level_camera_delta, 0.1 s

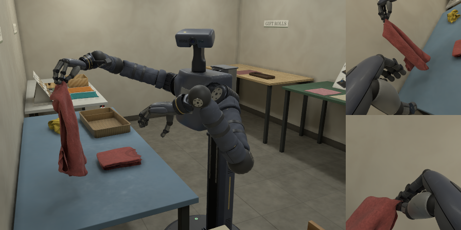R -447 224 1185, -41 72 -56, -43 -69 -58, 0, tips 15 39 125, 22 52 126, 5 52 127, -12 47 122, -28 49 109. L -70 361 1010, -37 91 18, 83 41 -39, 60, tips 15 -9 124, 21 -84 126, 4 -85 125, -12 -85 121, -26 -83 111. Base. Camera 724, 0 30 96, 100 1 0

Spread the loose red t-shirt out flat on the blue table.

R495523477498493501500t505542476i497475488m501485492r500501500l500500500 L500501495498497496500t500500500i500499500m500500500r500500500l499497498 B500500500
